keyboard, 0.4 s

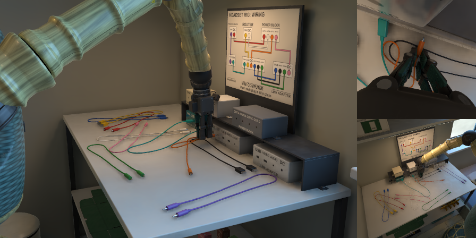R 95 418 1358, 7 100 3, 40 0 -92, 11. Camera 464, 0 26 97, 100 1 0

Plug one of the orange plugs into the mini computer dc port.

> d11 r1 w5 x11
